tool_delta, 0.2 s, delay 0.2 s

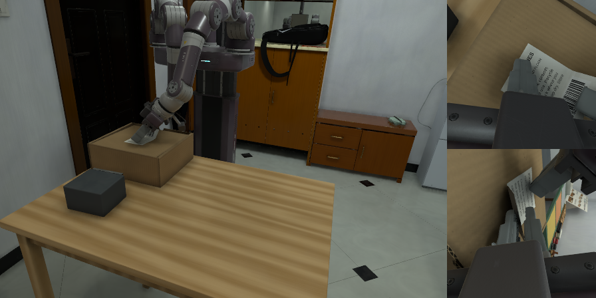R -256 384 1030, -32 42 -85, -14 -91 -40, 12. L -279 388 943, -67 74 -1, -1 0 100, 0. Base. Camera 510, 2 41 91, 100 -4 0

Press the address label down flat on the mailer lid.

R499493476505500500500 L499500501500500500501 B500500500
